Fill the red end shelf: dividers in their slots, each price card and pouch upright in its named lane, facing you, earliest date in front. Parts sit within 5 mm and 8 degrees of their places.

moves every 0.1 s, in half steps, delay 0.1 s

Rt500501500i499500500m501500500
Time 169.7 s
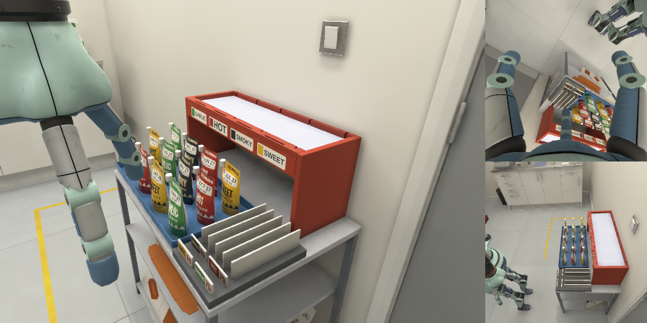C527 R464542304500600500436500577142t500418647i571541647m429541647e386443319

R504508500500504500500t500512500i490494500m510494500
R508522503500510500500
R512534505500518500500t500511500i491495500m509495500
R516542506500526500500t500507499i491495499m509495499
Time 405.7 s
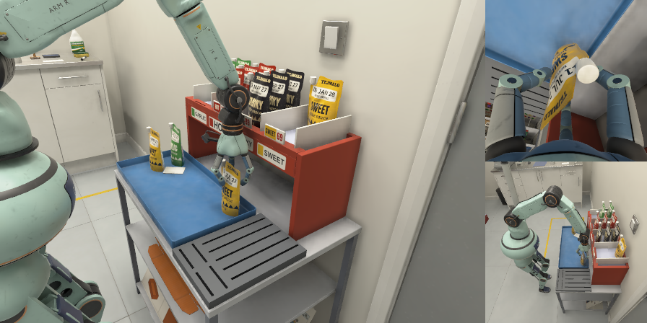C527 R495617451500600500583500556052t500466646i529516647m470517647e449482432

hold
Rt500504500i496498500m504497500
hold
Rt500504500i496498500m504498500
Rt500504500i496498500m505498500
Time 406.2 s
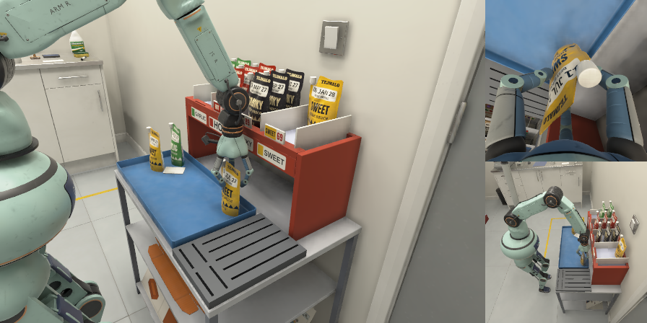C527 R495618451500600500583500556046t500469646i527515647m472515647e450482432

Rt500504500i496498500m505498500
Rt500504500i496498500m504498500
Rt500504500i495497500m504497500
Rt500505500i495497500m505497500
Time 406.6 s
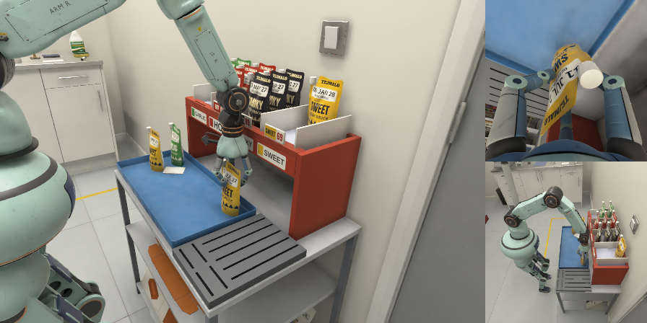C527 R495617451500600500583500556038t500473646i524514647m477514647e450482432

Rt500505500i495497500
Rt500506499i494497499m506497499
Rt500506499i494496499m506496499
Rt500506499i494496499m506496499
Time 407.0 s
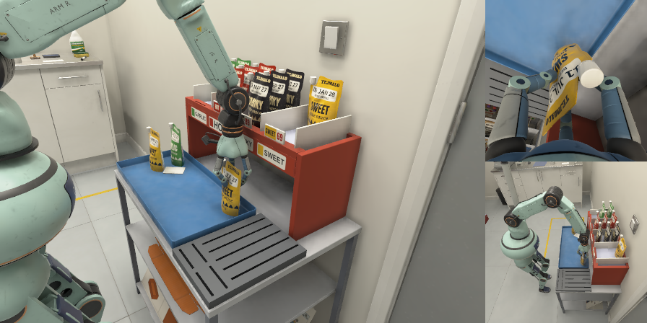C527 R495617451500600500583500556032t500476647i520512648m479512648e450482432

Rt500506499i494496499m506496499
Rt500501499i493496499m507496499
Ri495497499m503499499
Rt500506498i493496497m508496497
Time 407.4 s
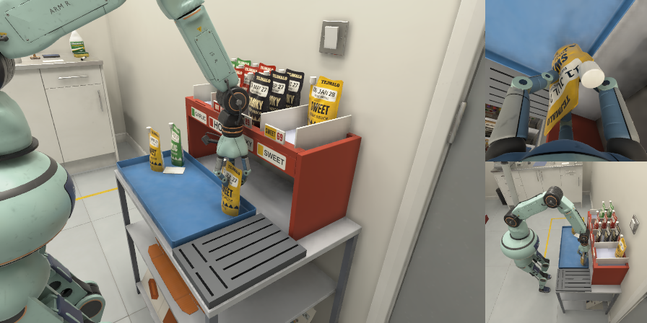C527 R495617451500600500583500556027t500478648i518511648m481510648e450482432

Rt500511496i489494494m511494494
Rt500514495i486492492m514492492
R500498500m512493493
R500484500i489493494
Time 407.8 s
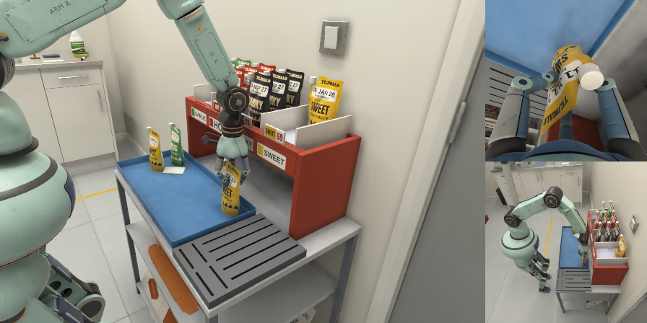C527 R495618451500600500583500556021t500479647i515509647m485509646e450482432

R500468500m510494495
R500460498
R500458496
R503452492
